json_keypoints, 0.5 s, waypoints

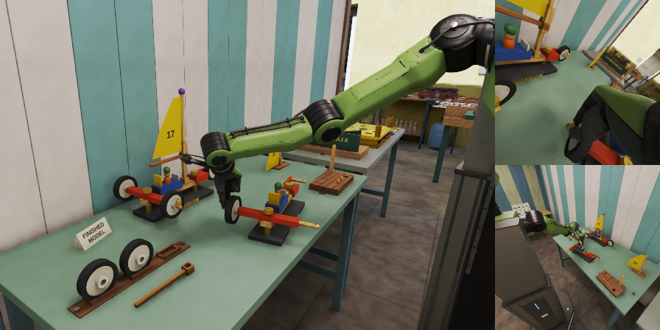R 366 -617 96, -5 -2 -100, -90 -44 5, 3, tips 16 34 124, 16 59 125, 6 45 63, -10 43 55. Base. Camera 982 17 493, -71 -64 -31, -68 74 3
{"arm": {"points": [372.5, -614.8, 215.8, 376.9, -611.6, 95.3, 356.1, -621.7, 96.5], "thumb": [16.2, 33.6, 124.1], "index": [16.3, 58.7, 125.1], "middle": [6.5, 44.7, 62.8], "ring": [-9.9, 43.1, 55.4]}, "base": [0.0, 0.0, 0.000]}

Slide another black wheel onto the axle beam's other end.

{"arm": {"points": [372.7, -614.7, 215.5, 382.0, -609.2, 94.7, 351.1, -624.2, 96.5], "thumb": [15.1, 26.0, 124.2], "index": [15.3, 67.4, 125.1], "middle": [6.5, 43.7, 66.8], "ring": [-9.9, 42.1, 60.4]}}
